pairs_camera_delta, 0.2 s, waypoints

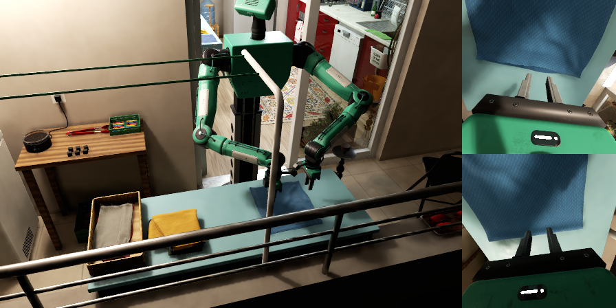R 190 202 1642, -2 81 58, 23 57 -79, 32. L 384 154 1726, 0 81 58, -23 -57 79, 31. Base. Camera 2013, 1 -82 -58

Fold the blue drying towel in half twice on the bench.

R: position x=-5 y=+5 z=+9 | L: position x=-4 y=+9 z=+1 | base forward=+0 left=+0 turn_left=+0.0
